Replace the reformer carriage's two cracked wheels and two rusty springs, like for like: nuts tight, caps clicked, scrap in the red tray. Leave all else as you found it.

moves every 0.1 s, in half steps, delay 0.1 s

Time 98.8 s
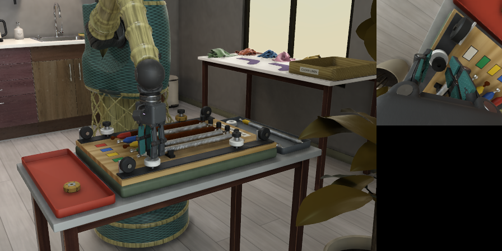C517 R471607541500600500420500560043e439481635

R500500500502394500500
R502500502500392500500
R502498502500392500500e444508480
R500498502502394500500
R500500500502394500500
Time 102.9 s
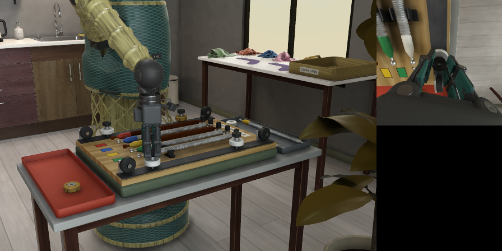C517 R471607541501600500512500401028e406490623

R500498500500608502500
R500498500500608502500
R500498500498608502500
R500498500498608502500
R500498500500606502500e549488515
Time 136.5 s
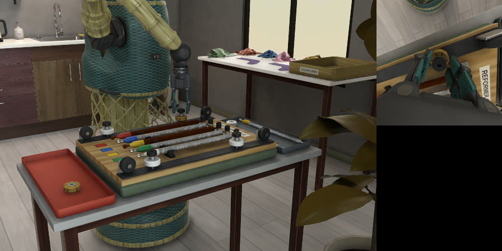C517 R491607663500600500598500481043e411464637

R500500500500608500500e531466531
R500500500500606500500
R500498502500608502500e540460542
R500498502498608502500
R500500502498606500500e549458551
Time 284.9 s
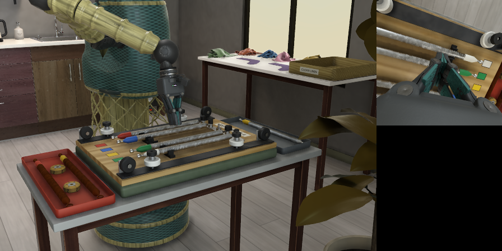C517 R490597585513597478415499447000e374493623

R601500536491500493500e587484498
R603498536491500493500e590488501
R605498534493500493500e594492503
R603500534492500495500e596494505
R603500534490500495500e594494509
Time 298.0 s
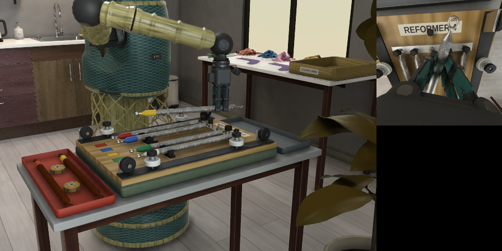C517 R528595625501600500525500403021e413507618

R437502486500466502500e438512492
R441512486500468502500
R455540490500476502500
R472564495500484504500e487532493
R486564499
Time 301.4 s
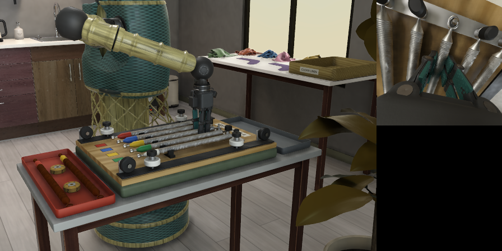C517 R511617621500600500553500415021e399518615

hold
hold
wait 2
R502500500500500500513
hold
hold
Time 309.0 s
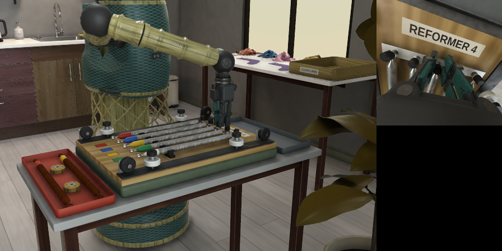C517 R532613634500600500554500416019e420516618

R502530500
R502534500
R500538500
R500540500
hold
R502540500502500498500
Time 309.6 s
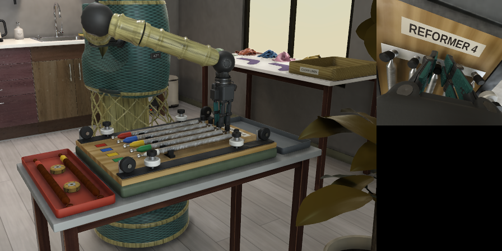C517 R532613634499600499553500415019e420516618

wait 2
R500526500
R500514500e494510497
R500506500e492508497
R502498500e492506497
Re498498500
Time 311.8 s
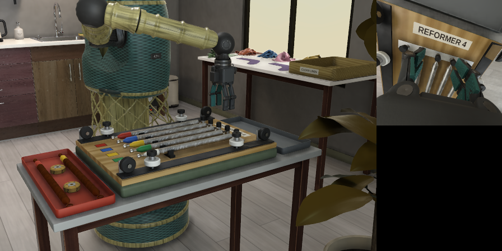C517 R532593634501600500553500415070e416507619

R500432500e493468507
R500450500e495480506
R500470500
hold
hold
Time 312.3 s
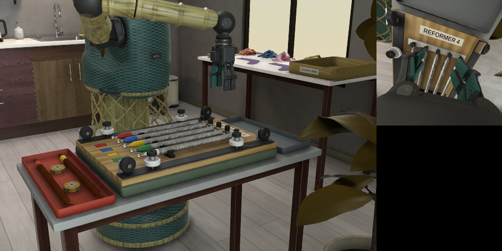C517 R532576634500600500553500415070e414499621

hold
hold
hold
hold
hold
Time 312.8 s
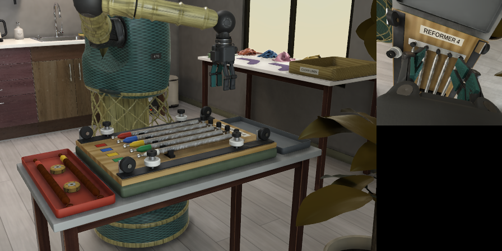C517 R532576634500600500553500415070e414499621

hold
hold
hold
hold
hold
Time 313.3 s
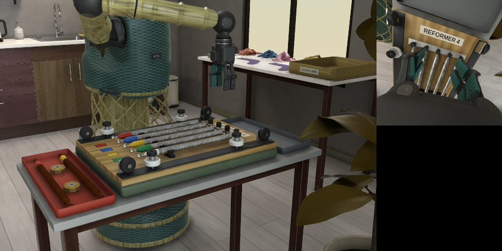C517 R532576634500600500553500415070e414499621

done
